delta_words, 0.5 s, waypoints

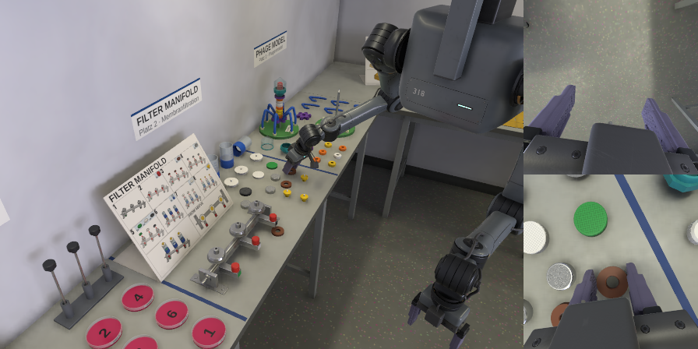R 116 879 1355, -31 90 31, 70 0 71, 43. L 411 842 564, 0 100 0, -65 0 76, 94. Base. Camera 904, 0 56 83, 100 0 0

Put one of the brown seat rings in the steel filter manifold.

R left 77 up 80 near 166 tipnear 1 ccw 10 tipright 1 close 11 L right 0 B500500500
